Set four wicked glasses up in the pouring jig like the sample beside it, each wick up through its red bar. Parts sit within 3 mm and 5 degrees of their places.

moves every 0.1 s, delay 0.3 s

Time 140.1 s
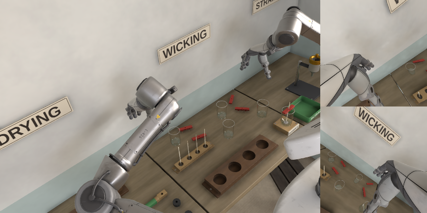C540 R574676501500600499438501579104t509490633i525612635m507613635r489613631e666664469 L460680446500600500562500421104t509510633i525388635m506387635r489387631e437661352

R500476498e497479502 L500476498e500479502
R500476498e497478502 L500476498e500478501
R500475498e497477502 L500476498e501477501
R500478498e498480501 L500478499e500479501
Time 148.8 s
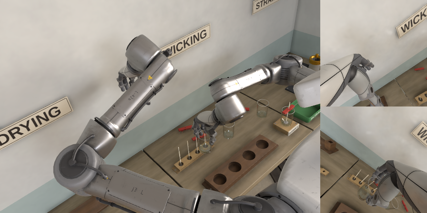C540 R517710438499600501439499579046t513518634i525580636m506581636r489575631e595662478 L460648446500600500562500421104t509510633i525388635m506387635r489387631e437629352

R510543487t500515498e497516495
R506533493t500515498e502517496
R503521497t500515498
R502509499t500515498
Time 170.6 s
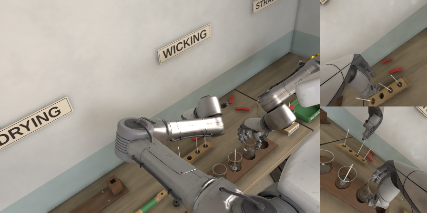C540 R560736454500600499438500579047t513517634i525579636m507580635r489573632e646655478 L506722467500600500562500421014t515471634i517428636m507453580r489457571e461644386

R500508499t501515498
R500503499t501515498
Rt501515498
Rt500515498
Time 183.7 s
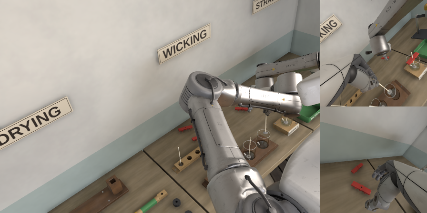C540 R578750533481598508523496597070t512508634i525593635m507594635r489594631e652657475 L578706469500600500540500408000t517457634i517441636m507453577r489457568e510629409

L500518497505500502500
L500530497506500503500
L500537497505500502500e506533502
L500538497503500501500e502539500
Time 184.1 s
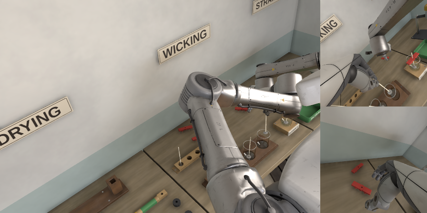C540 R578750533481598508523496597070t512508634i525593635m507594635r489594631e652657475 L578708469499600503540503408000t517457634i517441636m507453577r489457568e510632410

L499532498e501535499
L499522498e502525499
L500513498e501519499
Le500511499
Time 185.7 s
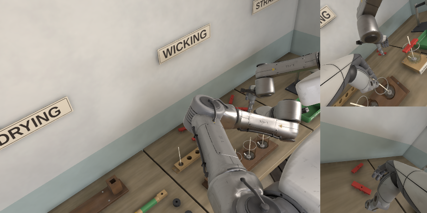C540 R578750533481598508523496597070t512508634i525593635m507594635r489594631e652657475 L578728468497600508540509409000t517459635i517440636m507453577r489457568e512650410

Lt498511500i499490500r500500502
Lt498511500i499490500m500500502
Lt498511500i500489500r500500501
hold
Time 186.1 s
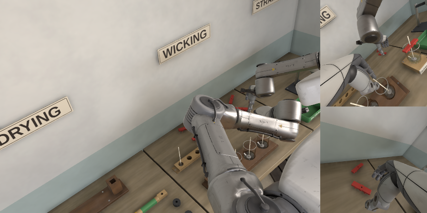C540 R578750533481598508523496597070t512508634i525593635m507594635r489594631e652657475 L578728468497600508540509409008t516467634i517432636m507453579r489457570e512650410

Lt499503500
hold
hold
hold
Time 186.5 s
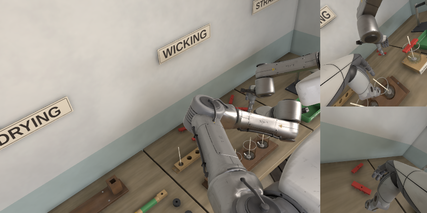C540 R578750533481598508523496597070t512508634i525593635m507594635r489594631e652657475 L578728468497600508540509409026t514479634i516420636m507453580r489457571e512650410

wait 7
L499496498
L500490498
L498482499
L491471501
L480465504e482475498
L464473508499501500500
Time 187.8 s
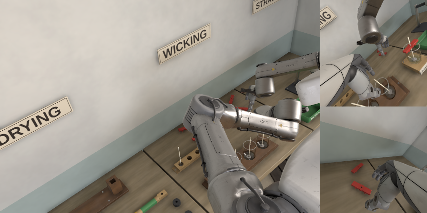C540 R578750533481598508523496597070t512508634i525593635m507594635r489594631e652657475 L578726468497600508540509409026t514479634i516420636m507453580r489457571e511648410

L450487511
L443496513499501499500
L442499514499501499500e460497486
L444500514e465496486
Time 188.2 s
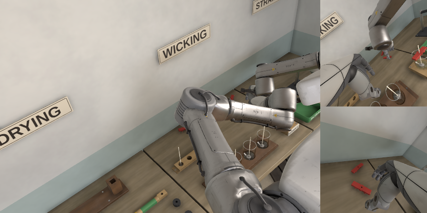C540 R578750533480598508523496597070t512508634i525593635m507594635r489594631e652657475 L568715471496600508539508408026t514479634i516420636m507453580r489457571e499640407

L444499514499501500500e467497485
L444498514e469498484
L443499514499501499500e472499484
L443500513e476498485
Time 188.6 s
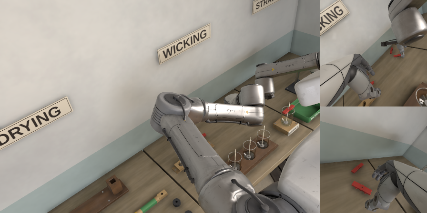C540 R578750533481598508523496597070t512508634i525593635m507594635r489594631e652657475 L544715478498600506538507408026t514479634i516420636m507453580r489457571e483638401

L444502513e478501486
L451515511499500500500
L460530509499501500500
L472543507
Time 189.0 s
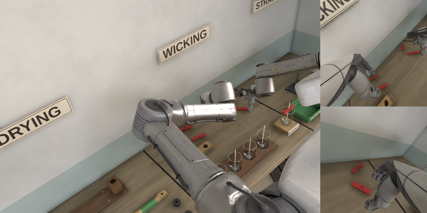C540 R578750533481598508523496597070t512508634i525593635m507594635r489594631e652656475 L520715485499600504537505407026t514479634i516420636m507453580r489457571e471637394

L483552503e504540499
L492554501e510541502
L496551499e512539502
L499539499
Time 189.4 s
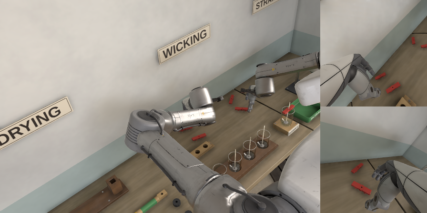C540 R578750533481598508523496597070t512508634i525593635m507594635r489594631e652657475 L505729489499600503536503407026t514479634i516420636m507453580r489457571e469649392

L501525498
L501511498
hold
hold
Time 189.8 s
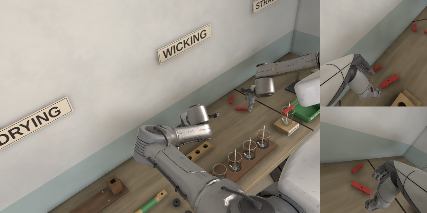C540 R578750533481598508523496597070t512508634i525593635m507594635r489594631e652657475 L503748490499600503536503407026t514479634i516420636m507453580r489457571e473662393

hold
L501506498t501494500i500506500
L500513498t502491500i500509500
L500516498t502489500i500511500
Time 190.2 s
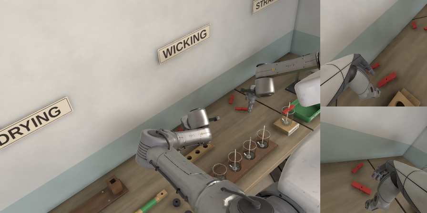C540 R578750533481598508523496597070t512508634i525593635m507594635r489594631e652657475 L503750490499600503536504407026t514479634i516420636m507453580r489457571e473663392

L500513499t502489500i501511500
L501509499t501490500i500508499
Lt501496500i501507499
Lt500499499i500504499
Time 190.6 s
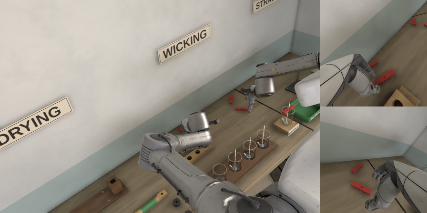C540 R578750533481598508523496597070t512508634i525593635m507594635r489594631e652657475 L503756490499600503536503407008t516467635i517432636m507453580r489457571e475668392

Lt500495498i501508498m500500499r500500499
Lt501490497i502511497m500500496r500500497
Lt501488496i502512496
Lt501488496m500500496r500500497
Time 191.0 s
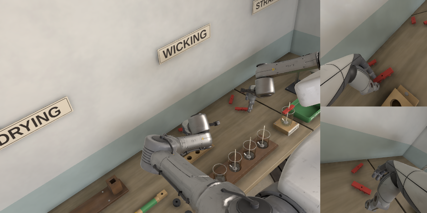C540 R578750533481598508523496597070t512508634i525593635m507594635r489594631e652657475 L503757490499600503536504407004t516465634i517436636m507453580r489457571e475669392

L500498498t501487496m500500497r500500497
L500491498t501488497m500500497r500500497
L502483497t501488497m500500497r500500497e498487503
L512473490500498500500t501488496m500500497r500499497e495480503
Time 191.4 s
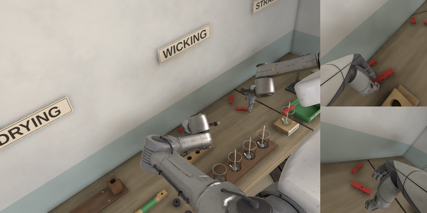C540 R578750533481598508523496597070t512508634i525593635m507594635r489594631e652657475 L503757490499600503536504407003t516464634i517437636m507453575r489457567e475669392

L524466481500496500500t501488496m500500497r500499497e493478501
L534465474500495500500t501488496m500500497r500499497e496479503
L539467470499494500500t501488497m500500497r500499498e501482505
L541471468499493500500t501488497m500499497e505484507
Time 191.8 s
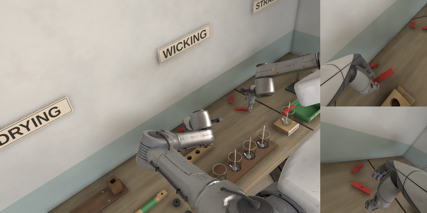C540 R578750533481598508523497597070t512508634i525593635m507594635r489594631e652657475 L508747486499600504538504408003t516464634i517437636m507452571r489456563e472661392

L542471469499493500500t501488496r500498499
L543473468499493500500t501488496
L543473468499493500500t501488496e515490511
L544473467499493500500t501488497i502512496e519490513
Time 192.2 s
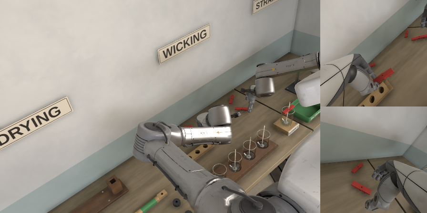C540 R578750533481598508523497597070t512508634i525593635m507594635r489594631e652657475 L524735474498600504547504412003t516464634i517437636m507451568r489454561e473654394

L543473468499493500500t501488497e522491514
L542475469499493500500t501488496e525492515
L539476471499493500500t501488496
L529481477499495500500t501488496
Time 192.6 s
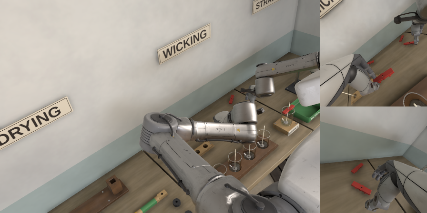C540 R578750533481598508523497597070t512508634i525593635m507594635r489594631e652657475 L542724461498600504555504417004t516464634i517437636m507451568r489453560e479650399

L519487484499497500500t501488497
L509494492t501488497
Lt501488496
L501499499t501488496
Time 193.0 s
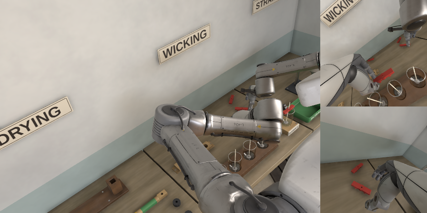C540 R578750533481598508523497597070t512508634i525593635m507594635r489594631e652657475 L554716451498600503561504421004t516464634i517437636m507451568r489453560e487649403

Lt501488496
Lt501488496
L500499498t501488496
Ri500501501m500499500 Lt501488497
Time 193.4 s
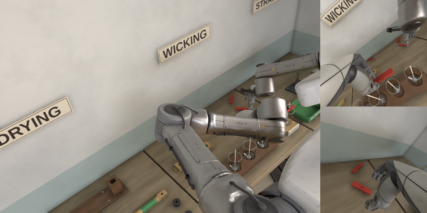C540 R578750533481598508523496597070t512508634i525593635m507594635r489594631e652657475 L555716451498600503562503421003t516464634i517437636m507451568r489453560e488649403

Rt499496501i498506502m499488498r499493499 Lt501488497
Rt498490501i495512501m499464478r499470489 Lt501488496
Rt498485500i493515499m500458458r500452464 Lt501488496
Rt498487498i494511497m501472456r501461447 Lt501488496
Rr502484456 Lt501488497
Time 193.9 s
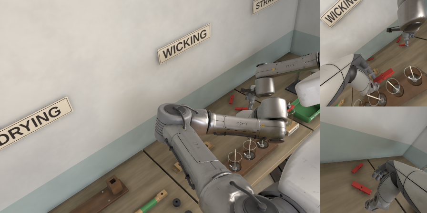C540 R578750533481598508523496597071t511505634i523599637m506584633r488589630e652657475 L555716451498600503562503421004t516464634i517437636m507451568r489453560e488649403

Rm501497490 Lt501488497
Ri500501500m500500494 Lt501488496
Lt501488496
Lt501488496
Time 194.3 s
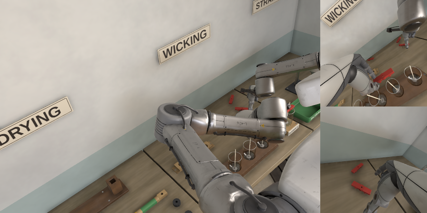C540 R578750533481598508523496597073t509490633i517612634m507547585r489543574e652657475 L555716451498600503562503421004t516464634i517437636m507451568r489453560e488649403

Lt501488497
Lt501488497
Lt501488496
Lt501488496
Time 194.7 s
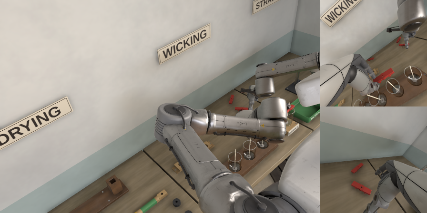C540 R578750533481598508523496597074t509490633i517613634m507547581r490544572e652657475 L555716451498600503562503421003t516464634i517437636m507451568r489453560e488649403

Lt501488496
Lt501488496
Rt501505501i500493501 L500500498500500501500t501488496
Rt501508501i499490501 L501505498498498504500t501488497
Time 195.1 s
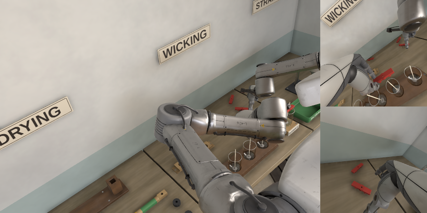C540 R578750533481598508523496597074t509490633i517613634m507547581r490544572e652657475 L555716451498600503562503421003t516464634i517437636m507451568r489453560e488649403

R500497498t502510501i500489501 L503511498496497506500t501488497e521494509
Rt502510500i500490500 L503514498495497506500t501488496e523487510
R500498499t502510500i500490500 L501514498497498504500t501488496e517492507
Rt502510500i500490500 L499513498499499502500t501488496
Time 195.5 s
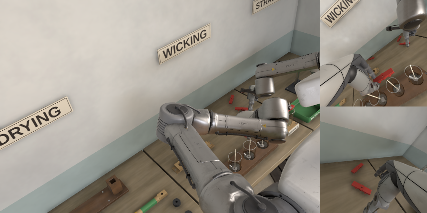C540 R578750533481598508523496597061t510498634i516602635m507547581r490544572e652657475 L555718450493600500563504423004t516464634i517437636m507451568r489453560e492648405

Rt502510500i500490500 L499513498t501488497
Rt502511500i500490500 L498517498t501488497
Rt502510500i500495500 L499521498t501488496
Rt500502500i500495500 L499520498t501488496
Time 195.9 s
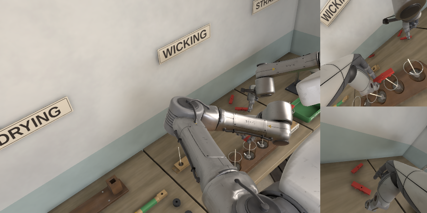C540 R578750533481598508523496597041t512511634i516589635m507547581r490544572e652657475 L555724450489599497564504424004t516464634i517437636m507451568r489453560e496647406

Rt500501500i500497500 L500515498t501488496
Rt500501500 L501508499500500500500t501488497
Rt501503500 L501503500t501488497
Rt500501500i500497500m500500499r500500499 L501502500t501488496
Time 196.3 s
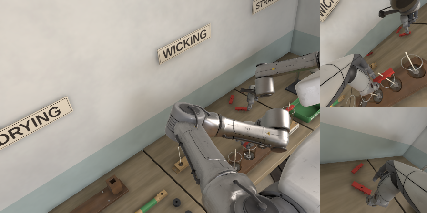C540 R578750533481598508523496597030t513518634i516581635m507547580r490544572e652657475 L555733450489599496565504424003t516464634i517437636m507451568r489453560e497653406

Rm500500498r500500498 L500503499t501488496
Rt500501500i500499500m500500501r499500500 L499502498t501488496
Ri500502500m500500501r500500501 Lt501488496
Lt501488496
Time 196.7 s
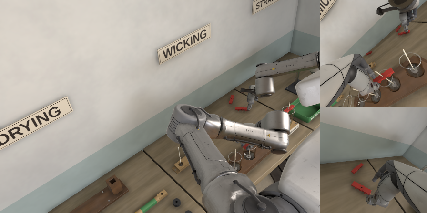C540 R578750533481598508523496597027t514520634i517579635m507547579r490544571e652657475 L555734450489599496565504424003t516464634i517437636m507451568r489453560e498654406

Lt501488497
R500500499t500501500i499498500 Lt500491498i501509498
R501506499t501505500i500494500 L500500499t500497499i500503499
R501513498500501500500t501508500i500491500 L500501498t500500499i500500499
R501516498t502510500i500490500 Lt500501500i500499500
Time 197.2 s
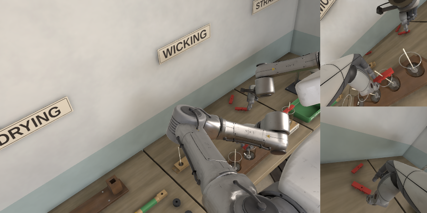C540 R578750533481598508523496597027t514521634i517581635m507547580r490544572e652657475 L555735450489599496565504424004t516464634i517437636m507451568r489453560e498654406

R501514499t501510500i500490500 Li500499500
R501509499t502510500i501489500 L500499499t500501500i500499500
Rt501508500i500494500 Lt500503500i500497500
R500499499t500500501i500498500 L500498499t499507500i500493500m500501503r500501503
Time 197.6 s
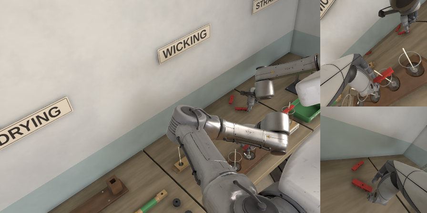C540 R579755533481598508524497597013t515530634i516571636m507547580r490544572e651661475 L555735450489599496565504424006t516466634i517435636m507451568r489453560e498655406

Rt500502499i501495498m500500499r500500499 L500496498i499494500m500501505r500503506
Rt501507497i502490496m500500497r500500497 L500491498t499503500m500501508r500503507
Rt501511496i502488496m500500496 L500484499r500502507e498488501
Rt501512496i501490497r500500497 L500470499t500499500m499499504e498479502
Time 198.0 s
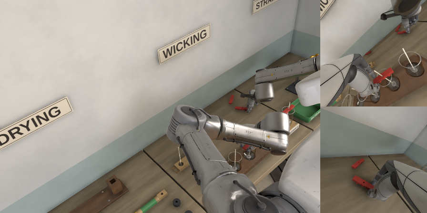C540 R579757533481598508524497597005t516535635i517565636m507547580r490544572e650661475 L555735450489599496565504424013t515470634i517430636m507452569r489454562e498654406

R500497498t501512496m500500497r500500497 L497459499m499500502r500500503
R500492498t501511497m500500497r500500497 L482462498500500499500m500500502
R500485497t501510497i502489496m500500497r500500497 L464473499500500498500m500500502
R500475488500495500500t501510497m500500497r500500497 L451487499501501498500m500500502
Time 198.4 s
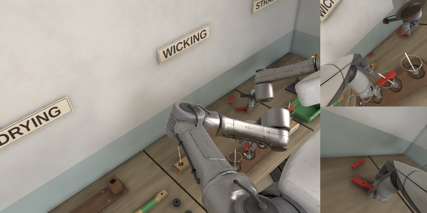C540 R579757533481598508524497597003t516536634i517563635m507547576r490544568e650661475 L555726450490599497565504424016t515472634i516427636m507452576r489457570e496647406

R502468476500490500500e509489498 L445497499501501498500m500500502e454491476
R505466466500486500500t501511497m500500497r500501497e526471493 L444502498501501498500m500500502e454494474
R506469460500483500500 L445503499501501498500e457497471
R506471458500481500500t501511497m500500497 L446505499501501498500e460500470
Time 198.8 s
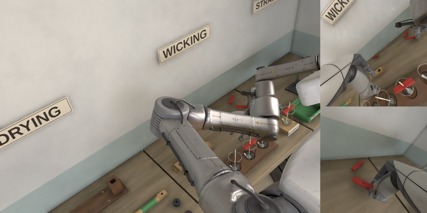C540 R579750530480598508520496598004t516536634i517563635m507548573r490544564e656655474 L540717451492600497564503423015t515471634i516427636m507453579r489457571e478641399

R505475456499481500500t501511497m500501497r499501499 L445507499501501498500
R505476457499481500500 L445506499501500497500
R505476457499481500500 L444505499501500497500
R505477457499481500500 L447505499501501498500e473497469
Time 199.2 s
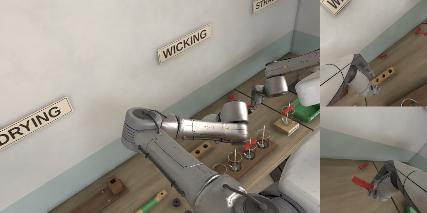C540 R581738515479598504496496600004t516536634i517563635m507548569r490545561e667643470 L517719451495600499563502422015t515471634i516427636m507453580r489457571e461640386

R505477456499481500500 L452504499501501498500
R506477456499481500500 L465503499
R506477457499481500500 L478502498501500499500
R505478460499482500500 L490500499
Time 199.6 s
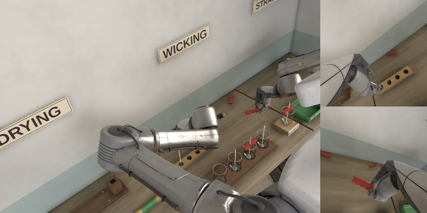C540 R582728497479598498470496595004t516536634i517563635m507549568r489546561e675633463 L494722452499600499562500421015t515471634i516427636m507453580r489457571e448640373

R504480463499484500500 L497499499
R502485472499488501500
R501490481500492501500
R501495490500496500500
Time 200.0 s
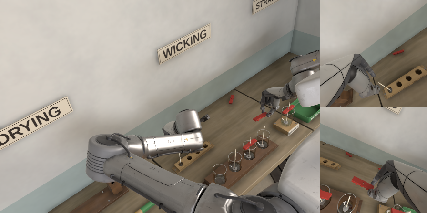C540 R584719480481598492447496585004t516536634i517563635m507549568r489546561e682624456 L486722452500600500562500421015t515471634i516427636m507453580r489457571e446640369

R500498495499498500500
hold
hold
R500506498503502497500
